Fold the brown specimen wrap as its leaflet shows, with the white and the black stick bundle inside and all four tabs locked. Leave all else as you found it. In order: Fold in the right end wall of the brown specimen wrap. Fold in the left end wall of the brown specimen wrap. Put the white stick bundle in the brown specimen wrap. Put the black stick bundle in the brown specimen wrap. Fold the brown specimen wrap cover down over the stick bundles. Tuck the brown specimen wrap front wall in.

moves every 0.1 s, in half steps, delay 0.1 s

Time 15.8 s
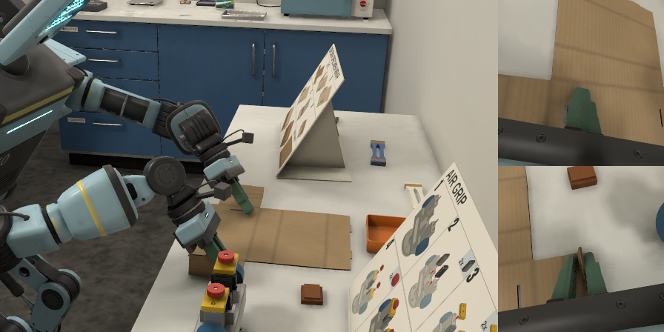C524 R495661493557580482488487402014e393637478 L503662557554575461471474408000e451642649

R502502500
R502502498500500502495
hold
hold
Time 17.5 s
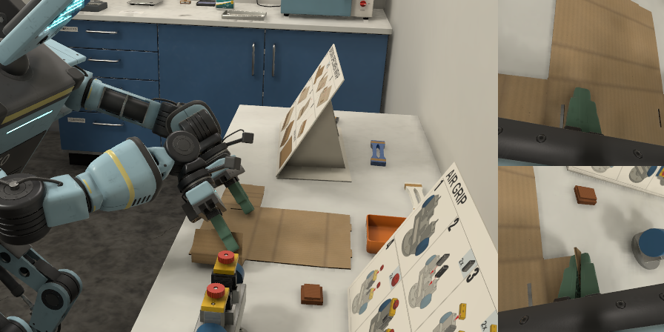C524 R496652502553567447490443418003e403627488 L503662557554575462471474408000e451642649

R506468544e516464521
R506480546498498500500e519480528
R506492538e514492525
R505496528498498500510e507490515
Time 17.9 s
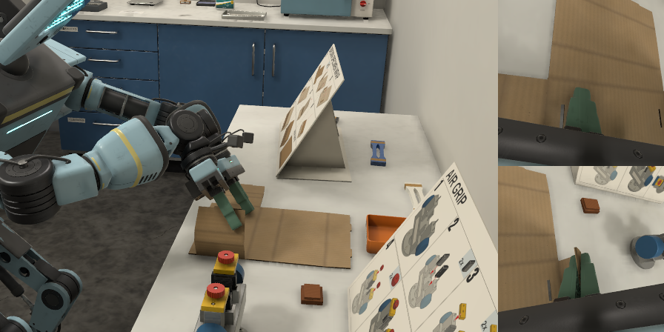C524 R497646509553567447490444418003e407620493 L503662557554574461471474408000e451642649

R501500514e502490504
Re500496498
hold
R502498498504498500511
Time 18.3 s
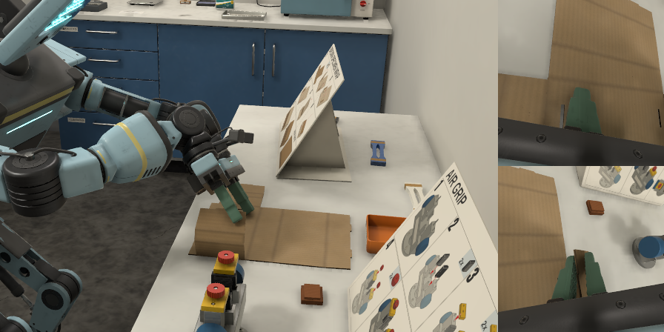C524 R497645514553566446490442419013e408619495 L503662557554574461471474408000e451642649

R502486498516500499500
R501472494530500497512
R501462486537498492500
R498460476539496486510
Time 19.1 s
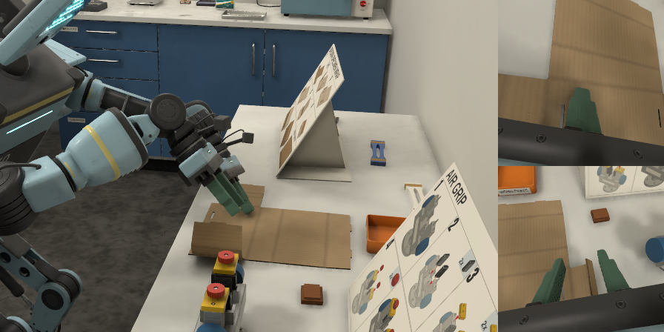C524 R497634505566572480488484402046e398621480 L503662557554575461471474408000e451642649

R499506448524500482500
R500504482507500493503
hold
R502502500500500500500
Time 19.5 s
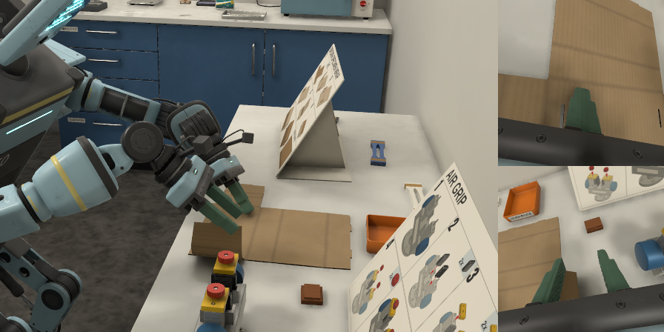C524 R497635494576564493488504401049e388628471 L503662557554575461471474408000e451642649

hold
hold
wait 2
R502504500
hold
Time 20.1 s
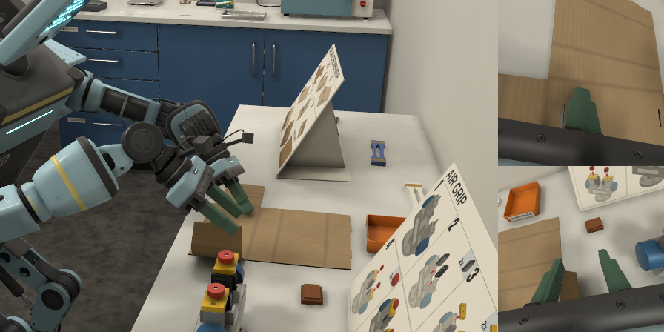C524 R497635494576564493488504401049e388628471 L503662557554574461471474408000e451642649

hold
hold
R504518484511500489500
R505536469520500480500
R502550478523500484500
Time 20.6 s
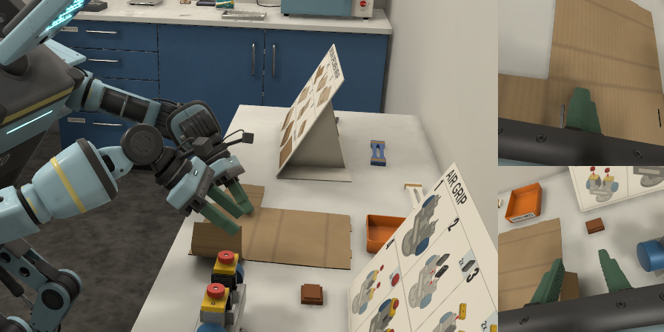C524 R498636493578562495489507401049e387630470 L503662557554574461471473408000e451642649

R502546504521500492509
R505534528518500498500
R508520541514500499515
R508516545514500499500
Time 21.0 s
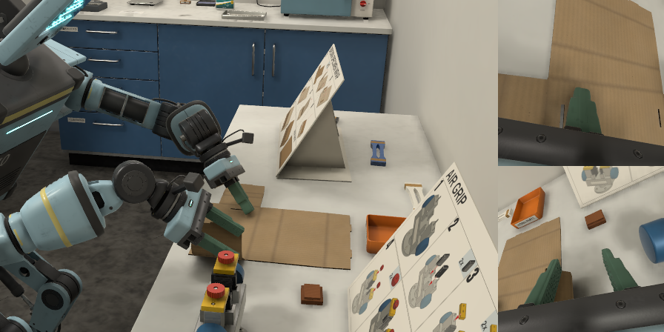C524 R498645493583556505489524403058e382638468 L503662557554574461471474408000e451642649

R506518544514500499506
R506524540510500499500
R505532536506500499495
R505534530
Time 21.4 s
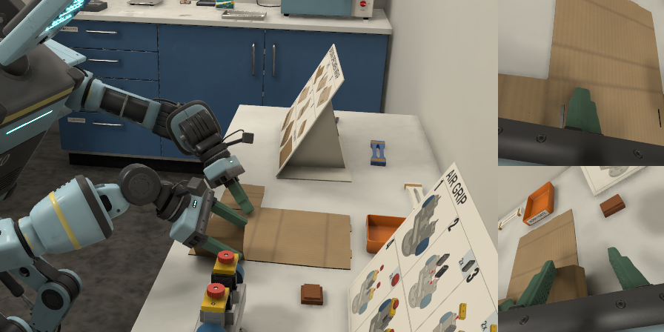C524 R499649503584554510490533406074e384642471 L503662557554574461471474408000e451642649

R502536524496500500483
R504534518492500501500
R503532516490500503488
R503526516486500503500
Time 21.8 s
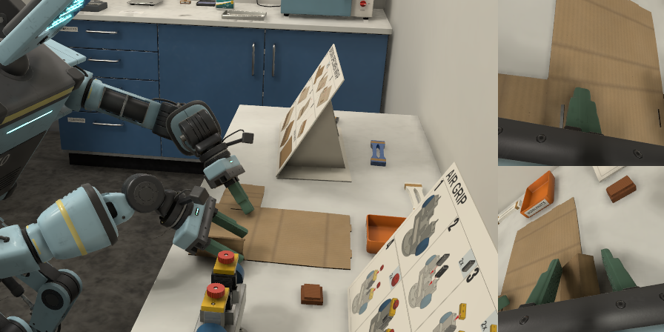C524 R500656508584554509490531406056e385646474 L503662557554574461471474408000e451642649

R503520516480500502490
R504514518476500502500
R506510518474500504494
R506512518472498505500e521486514
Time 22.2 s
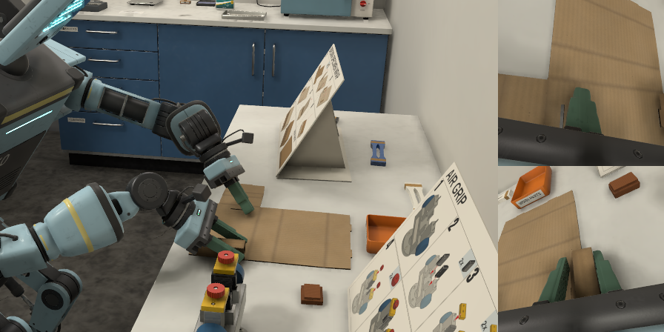C524 R500659511583556501489518402035e387646476 L503662557555574461471474408000e451642649

R505516516474498502500
R505514512484498501500
hold
hold
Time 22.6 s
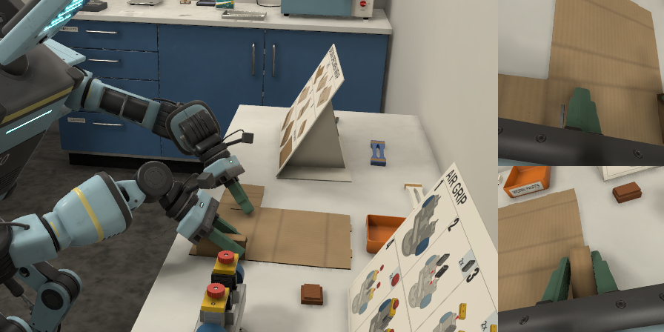C524 R500659513581558491489501401030e391643478 L503662557555574461471474408000e451642649

hold
R506510503
R506510501
R506510497500500498500
R503510494
R503510492
R503510490
R503510488
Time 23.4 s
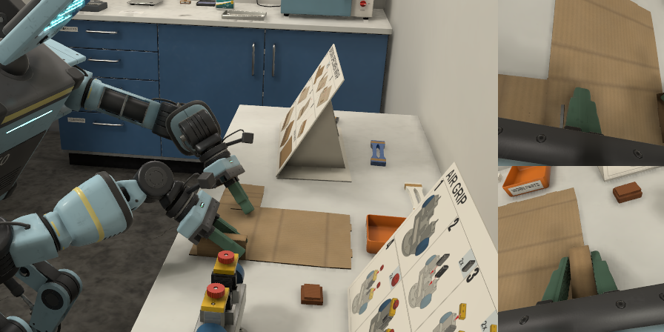C524 R500659513581558491489500401029e391643478 L503662557555574461471473408000e451642649

R503510486
R502510484
R502512484
R503514488494502501500
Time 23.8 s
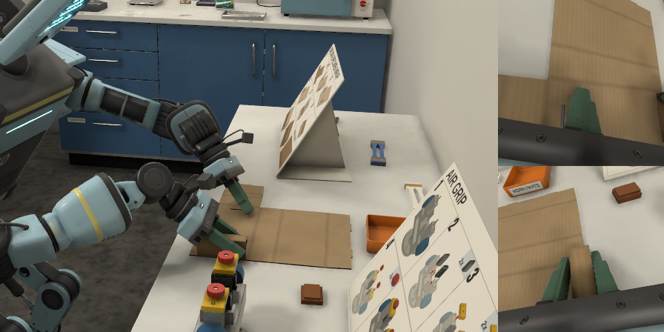C524 R500659513581558492490501401030e390643478 L503662556554574461471473408000e451642649

R503516494490502501500
R504516498490502501500
R504516502490502501500
R504516502
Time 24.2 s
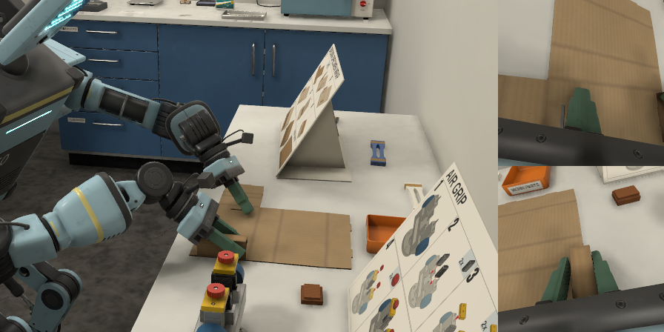C524 R500659513582557490490497401031e391643478 L503662556554574461471473408000e451642649

hold
hold
hold
R504516500496502502490 L501484516502498502510
R504516500496500502490 L501460536504496504521
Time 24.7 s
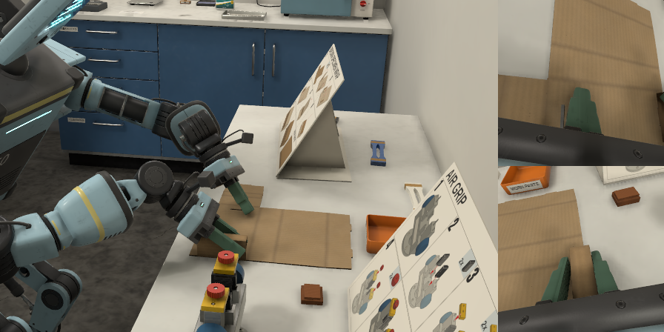C524 R500659513581557488489494401030e391643479 L503662556554574461471473408000e451642649

R504516498498502500490 L502458566508492503500
R502516496498502500490 L500474584512488503518
R502516496498502500490 L501484594512486501500
R502516496498500500490 L501484594512486501517
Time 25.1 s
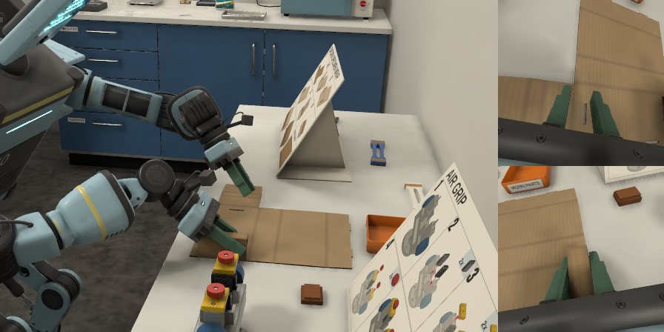C524 R500659514581557488489494401024e392643479 L502654569555577469477478405035e452638656

L501484594512486503500
L500484588512488503500
L501492554508494501500
L502498518
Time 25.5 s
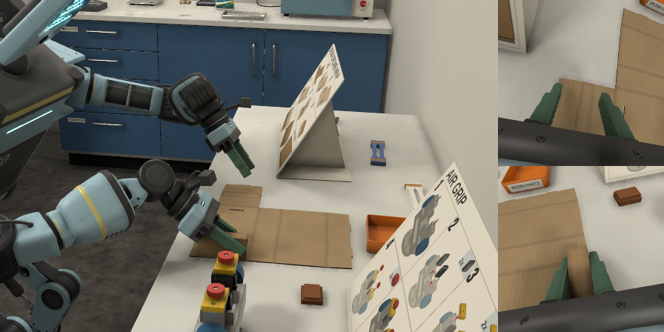C524 R500659514581557488489494401024e392643479 L502651590557580481486487402052e452636669

hold
hold
hold
hold
L504502498
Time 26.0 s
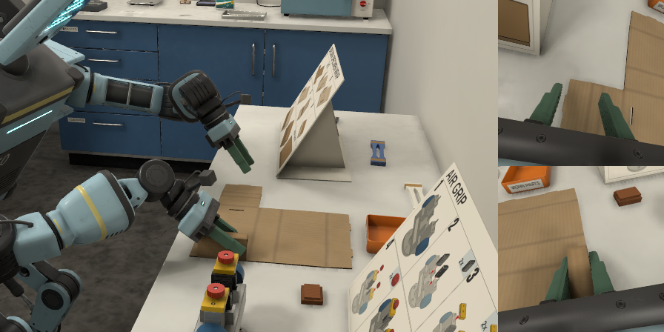C524 R500659514581557488489494401024e392643479 L502650592557580483487488402052e451636671

hold
hold
L502502498
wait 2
L517534492500498500500
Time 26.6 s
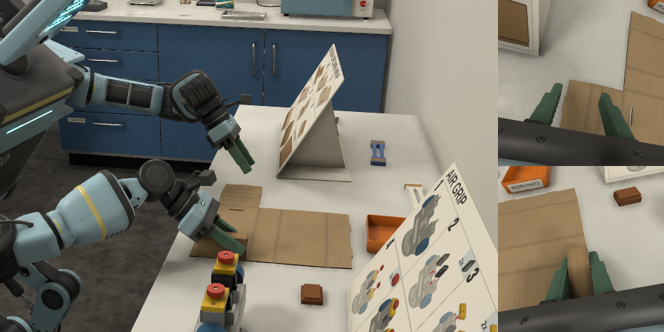C524 R500659514581557488489494401024e392643479 L503650592557580483487488402052e451636670

L529564487
L521564490
L510546495
L502524498
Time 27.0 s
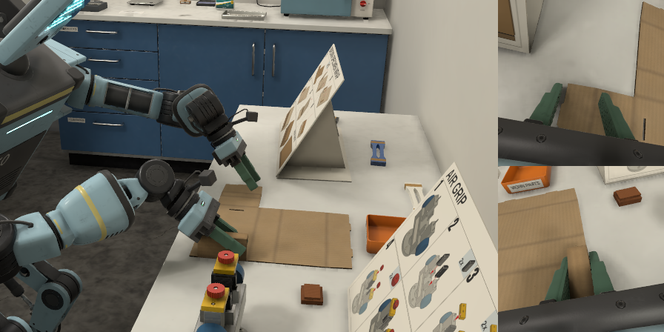C524 R500659514581557488490494401024e392643479 L507661590557580483488488401052e451640669

hold
hold
L500510496
L499510490
L499508486
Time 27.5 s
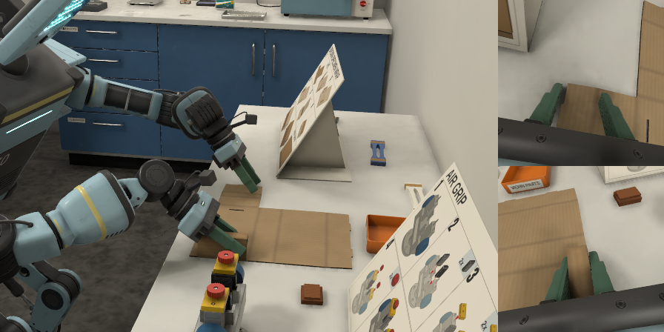C524 R500659514581557488490494401024e392643479 L507662590558579483488489401053e450641669

L498504482
L499494484498500502500
L499482490
L499470486
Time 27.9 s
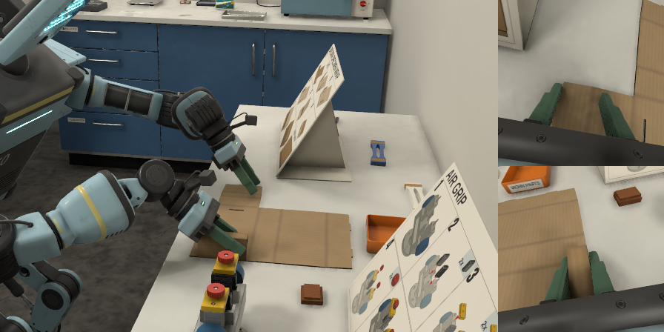C524 R500659514581557488489494401024e392643479 L506662589558580485489489401053e451640667

L498468480
L498474474
L495484470
L495492470
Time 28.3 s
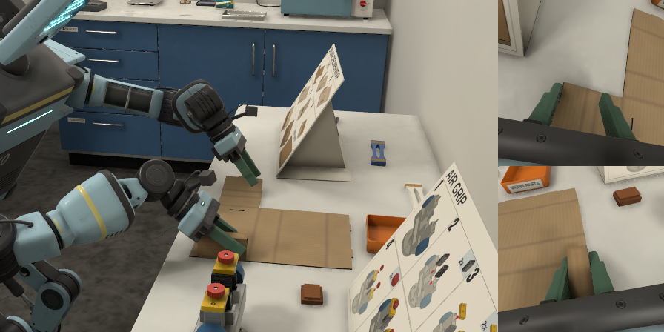C524 R500659514581557488489494401024e392643479 L506655587558580485489490401054e452637664

L496498476
L500506500
L505512528
L505526536
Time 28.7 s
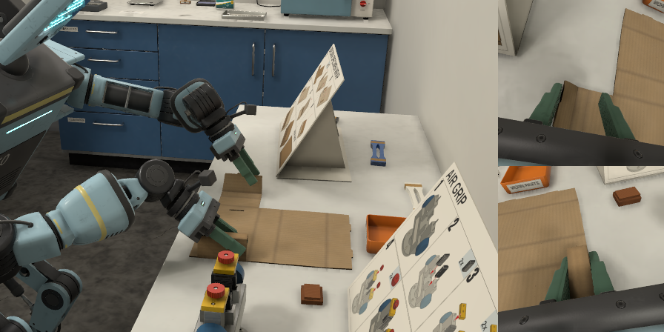C524 R500659514581557488489494401024e392643479 L506654584558580484488489401053e452637662

L505538530
L503534514
L502524500
L499512488
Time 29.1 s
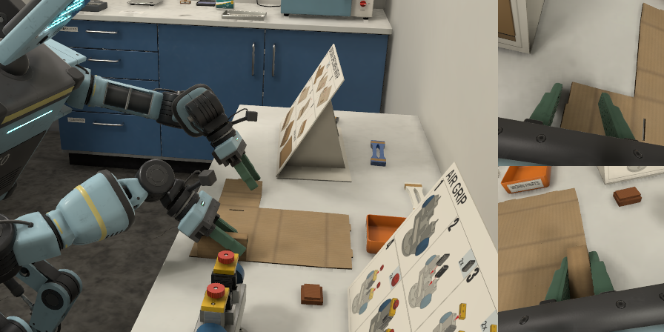C524 R500659514581557488489493401024e392643479 L507660590558580484488488401052e451640669

L498500482500500502496
L500484480e507484485
L500470482500500500487
L498468482
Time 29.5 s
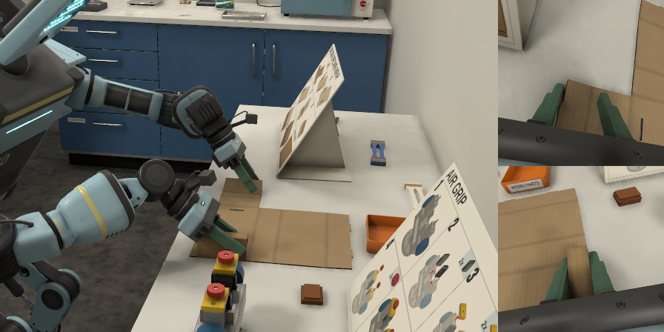C524 R500659514581557487489493401024e392643479 L506660588557580484488488401049e451639666

L498476482500500500486
L500486484506500499500
L501494486512500499488
L501506488518500498500
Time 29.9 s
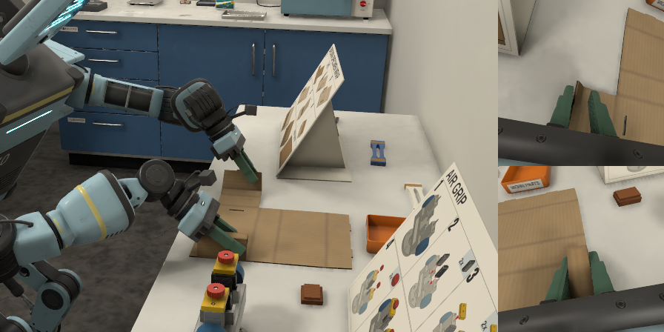C524 R500659514581557488489493401024e392643479 L506654585558580485489490401023e453636662

L501514494524500498500
L500524498524502498500
L500528500520500498500
L502526500516500499500
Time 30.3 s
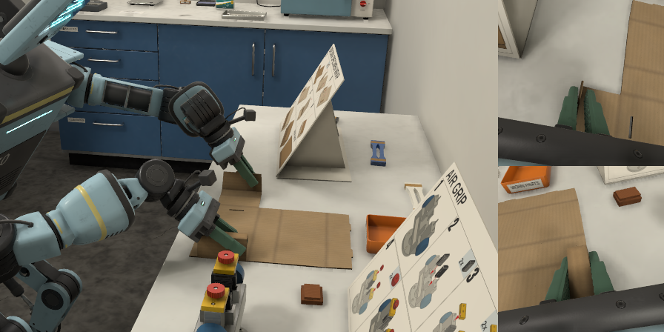C524 R500659514581557488489493401024e392643479 L506657584559581498488506401011e453634656

L502520500510500499503e502492496
L502512500506500499500
L502506498502500500497
hold
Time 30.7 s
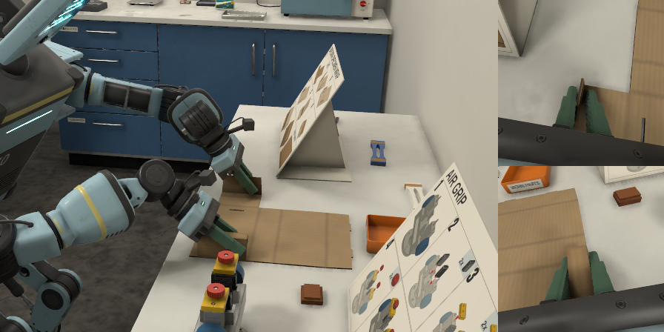C524 R500659514581557488489493401024e392643479 L506661584560580505488514402014e454633654

L502502498500500500490
hold
L502502502
hold
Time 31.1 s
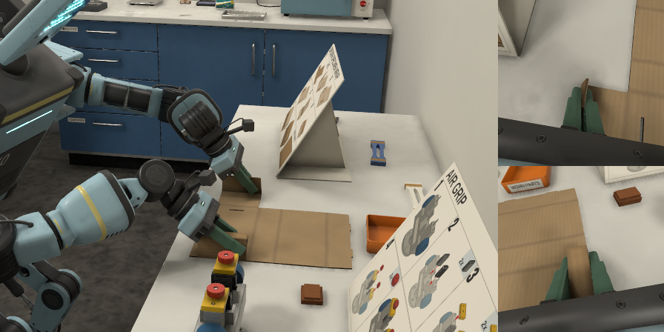C524 R500659514581557488489493401024e392643479 L506661583560580504488514402003e454633654

R501516494
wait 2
L502500498508500499500
L501494494518500498500e506472473
L501484486530500497500e507444451
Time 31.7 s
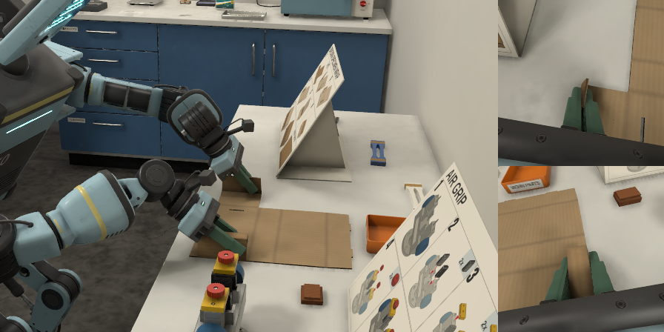C524 R500659514581557488490493401024e392643479 L506661583561579507488518402003e454633653

L498478478540500496500e502434432
L497482466540500496500e494440416
L496492460534500497500e488454415
L494502462524500498500e487472427
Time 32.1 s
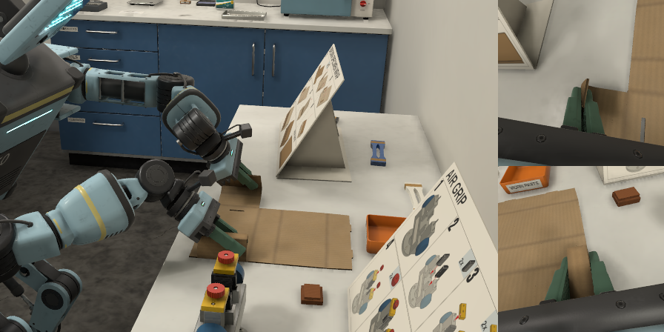C524 R500659513581557487489493401024e392643479 L506656580563571531490547412003e454620640

L495500470516500499500e487480449
L498482482508500499500e491472471
L499460484
L498454476
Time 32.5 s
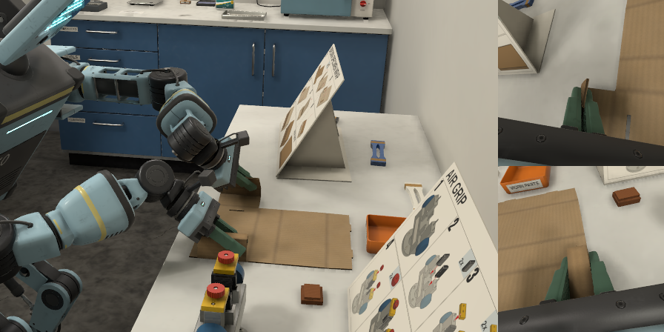C524 R500659513581557487489493401024e392643479 L505654575564566538490557418003e451614629

L497458464500500500500
L496470456502500500500
L496480452502500500500
L496490462502500500500
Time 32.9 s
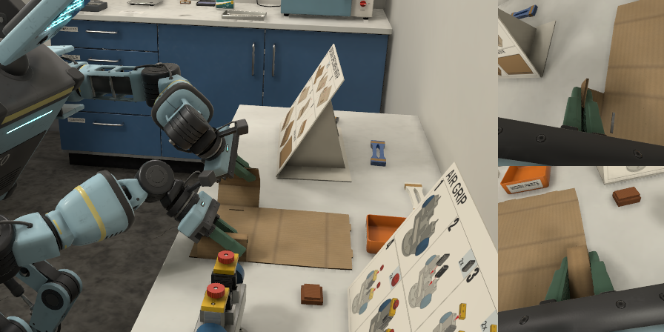C524 R500659513581557488489494401024e392643479 L504646567564566539490557419003e448609622

L498496474502500500510
L501500486
hold
hold
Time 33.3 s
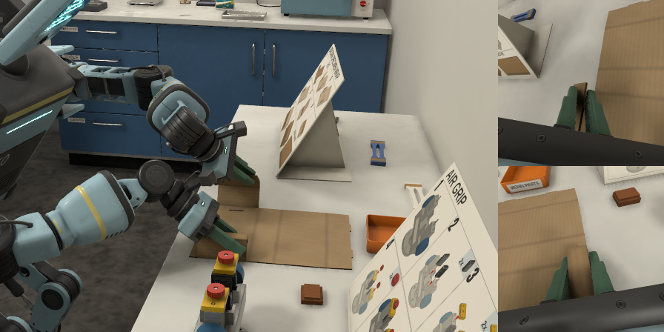C524 R500659513581557487490493401024e392643479 L503645563564566540491558419013e445609614

L502500500496500500511
L502488502484500501500
L502472504470500503512
L505462512462502502500
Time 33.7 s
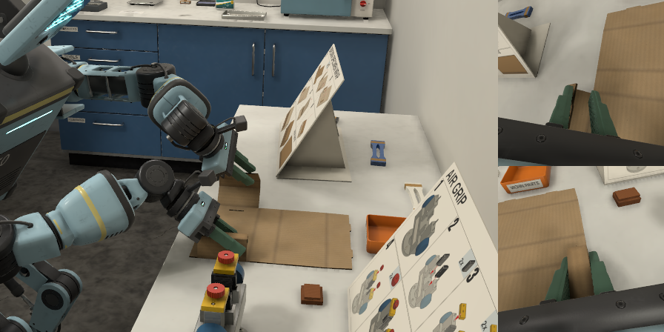C524 R500659513581557487490493401024e392643479 L503642563564569534490551415031e446608617

L506460522460504498510
L512470541457506490500
L520480558454506482500
L521496574452504478500
